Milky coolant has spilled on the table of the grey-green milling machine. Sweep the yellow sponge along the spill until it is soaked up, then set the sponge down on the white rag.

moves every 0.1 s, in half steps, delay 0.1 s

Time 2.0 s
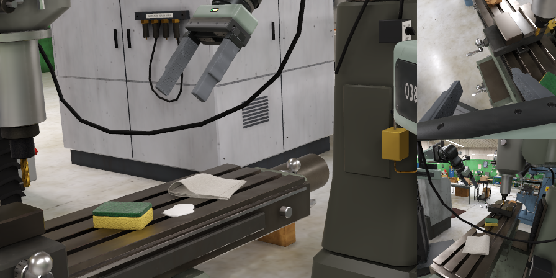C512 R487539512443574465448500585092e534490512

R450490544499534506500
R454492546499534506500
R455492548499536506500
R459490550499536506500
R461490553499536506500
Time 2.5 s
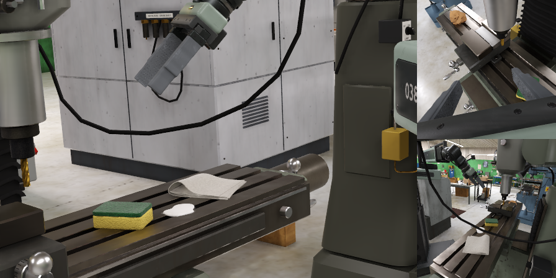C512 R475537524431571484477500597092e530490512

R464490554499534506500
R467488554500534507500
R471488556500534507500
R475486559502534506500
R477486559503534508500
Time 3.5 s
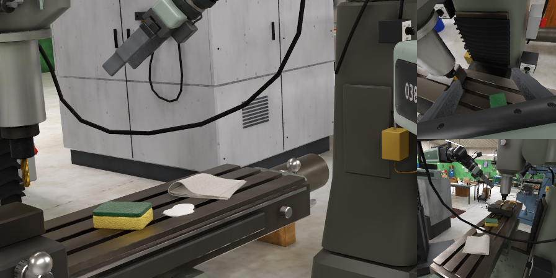C512 R464532549426564521528500596092e523490512

hold
hold
R500502500
R500510500e500510500
R500520500e502522499
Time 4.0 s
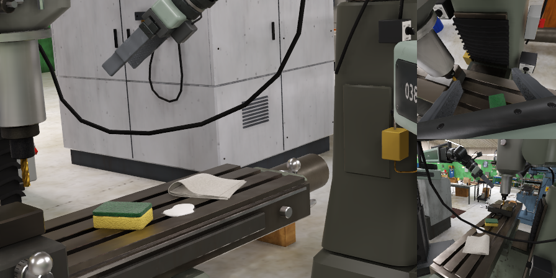C512 R464533549426564521528500596092e523490512

R500532500e502534499
R500542500e500540500
R500550500e497546499
R500558500e494546502
R500556500e496546501
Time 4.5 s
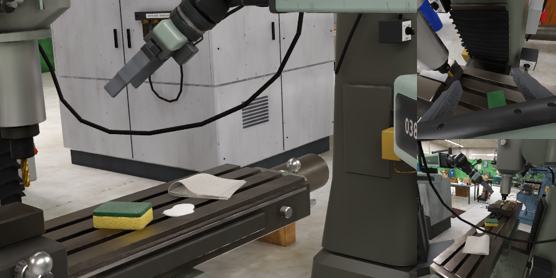C512 R464544549426564521528500596092e523501512

R500554500e497546499
R500550500e500544500
R500552500e500544500
R500552500e500544500
R500550500e500544500
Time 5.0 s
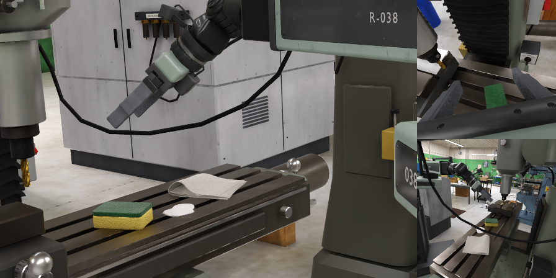C512 R464557549427565521528500596092e523513512

R500548500e500544500
R500548500e500544500
R500552500e497544499
R500550500e500546500
R500550500e500544500
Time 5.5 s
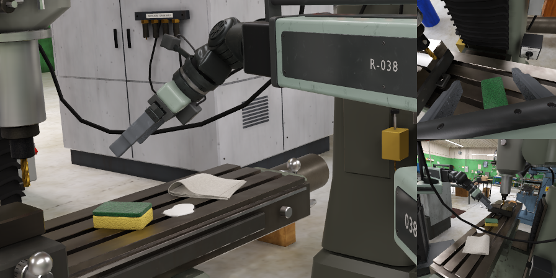C512 R463569549427565521528500596092e523526512

R500550500e500544500
R500552500e498544501
R500550500e500544500
R500550500e500544500
R500546500e502544499
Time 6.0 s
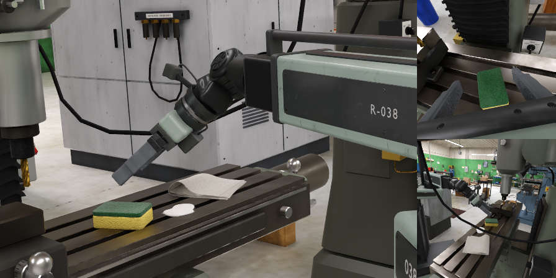C512 R464582549427565521528500596092e523538512

R500540500e503544498
R500528500e503534498
R500516500e502518499
hold
hold
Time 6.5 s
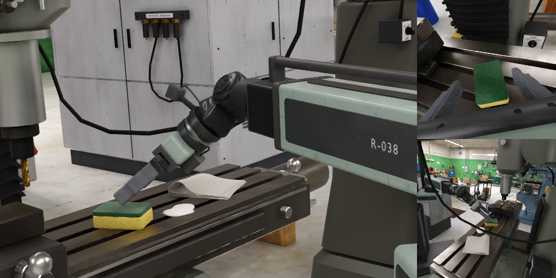C512 R463588549426563521528500596092e523546512

hold
hold
R494514502497500492500
R486530505496500483500
R478542507494502477500
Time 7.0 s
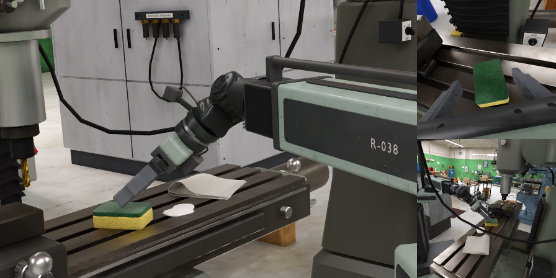C512 R462591549429568520528500596092e520546513

R477544506492502474500
R482538505493502476500
R486528505495500482500
R492516503498500489500
hold
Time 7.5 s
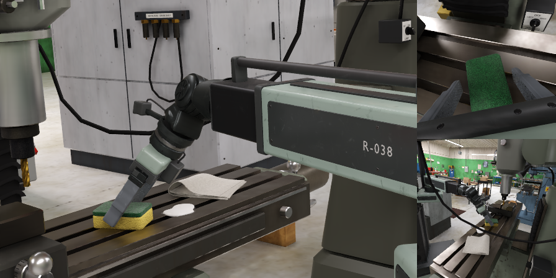C512 R458599551443580517529500596092e508546517

hold
hold
R500500500500500500464
hold
hold
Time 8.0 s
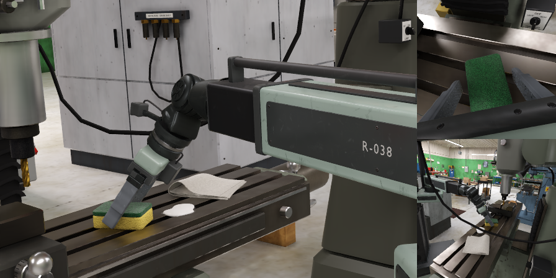C512 R458600551443580517529499596084e508546517

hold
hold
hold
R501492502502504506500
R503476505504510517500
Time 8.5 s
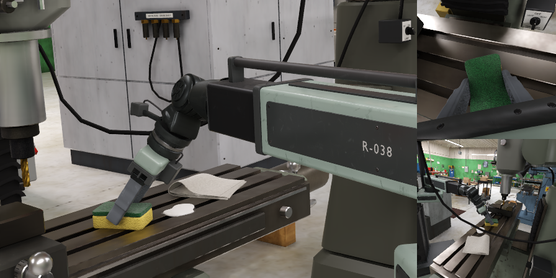C512 R458599551442580518530500595057e509546517

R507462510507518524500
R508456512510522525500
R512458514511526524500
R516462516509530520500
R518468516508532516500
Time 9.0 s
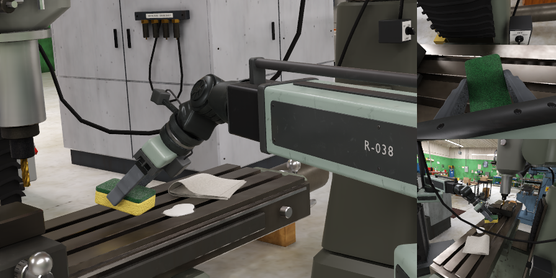C512 R461589554433565537549500587063e517546507

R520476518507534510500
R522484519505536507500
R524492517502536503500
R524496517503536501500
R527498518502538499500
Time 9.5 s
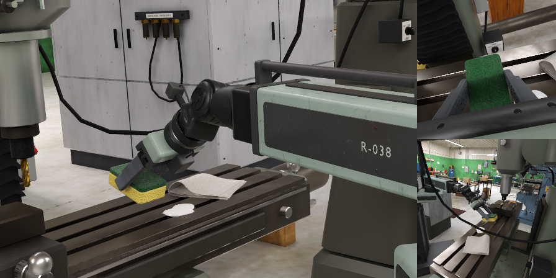C512 R467585559446559559574500567065e516546497

R527500518500538500500
R527502518500536500500
R526502516500536500500
R527502515500538500500
R530502516500538500500
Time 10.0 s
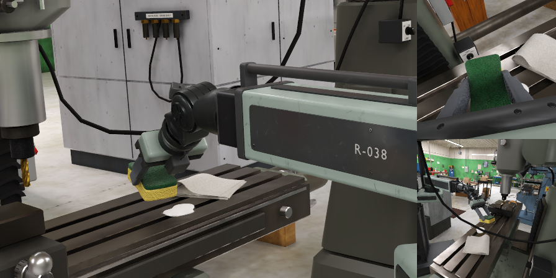C512 R474585563468559574592500539057e509546493

R530500516500538500500
R529500514500538500500
R526502514500538500500
R529502514500538500500
R529500514500536500500
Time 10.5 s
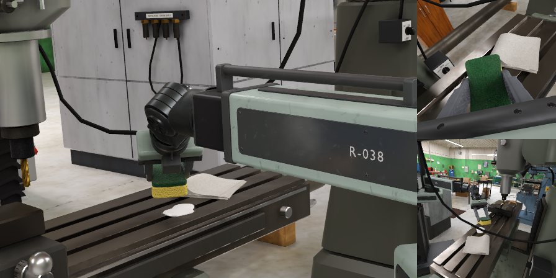C512 R481586567495560580600501506057e500546494

R528500512502536499500
R527500511499534498500
R520500508499526498500
hold
hold
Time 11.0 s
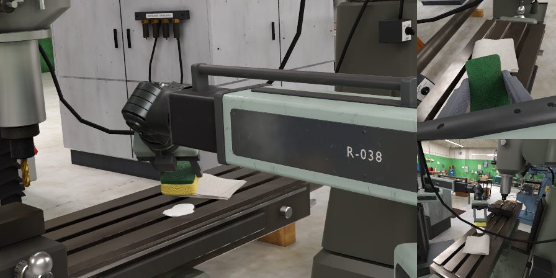C512 R487586570515560579598500481057e493545497

hold
R499506498498500501500
R498518497491500501500
R497540495481500504500
R496558491467500505500
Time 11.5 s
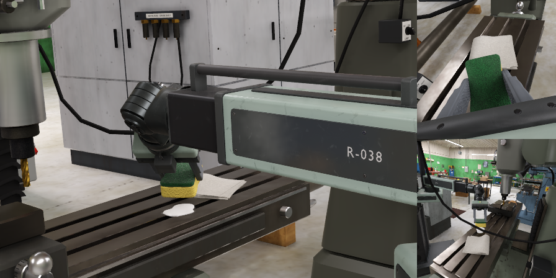C512 R487590569514565574598500481057e493546499

R497564488461500507500
R494556487461500507500
R495534496477500506500
R497512507
R500502514
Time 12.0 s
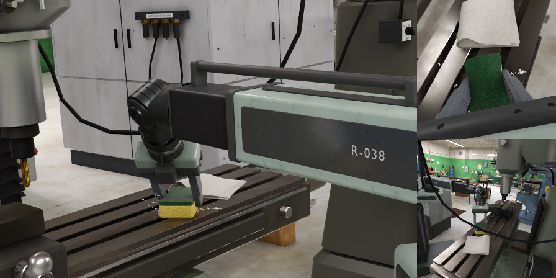C512 R486600567511582557598500481057e493546509

R499502523
R493500529
R484500530
R473500524
R462500512
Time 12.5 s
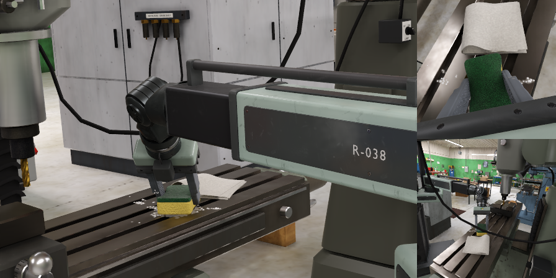C512 R483600573511582556598500481057e490546515

R467500491
R476500473
R487500460
R494500456
R497500453
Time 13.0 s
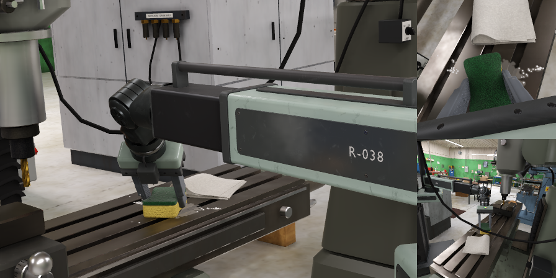C512 R478600566511582557598500481057e486546509

R498500455
R498500455
R498502458
R498502472
hold
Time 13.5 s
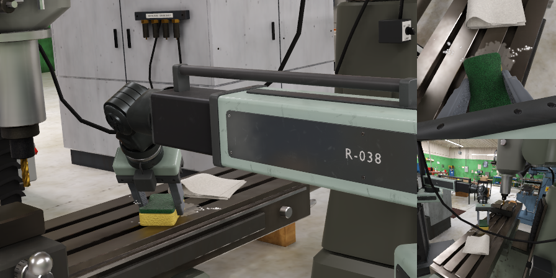C512 R477600556511582557598501481057e486546499

hold
hold
hold
hold
hold
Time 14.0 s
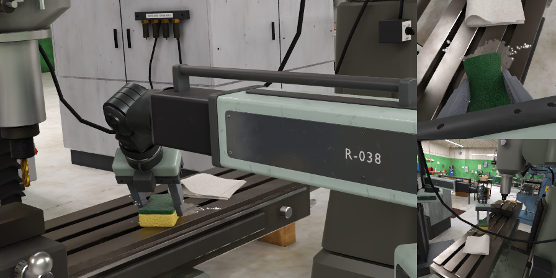C512 R477600556511582557598500481057e486546499

hold
hold
R487500513
R473500528
R463500542502500499500
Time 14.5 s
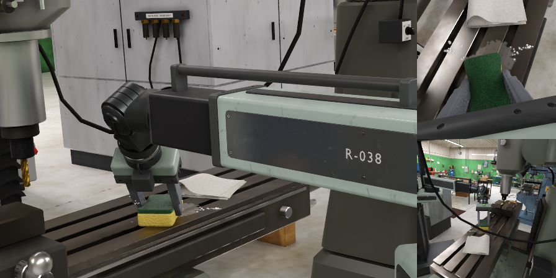C512 R475600559511582557598500481057e484546502

R459500550
R457500551
R459498550
R467498547
R476498543
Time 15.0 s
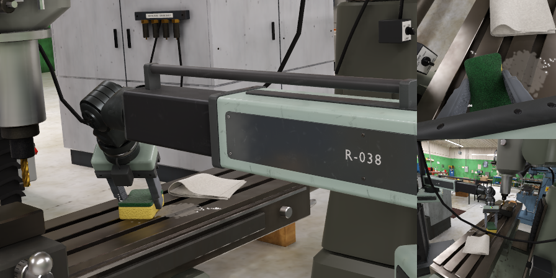C512 R465600571512581557598500481057e474546513

R492498542
R505498543
R522498529
R534498511
R549498493
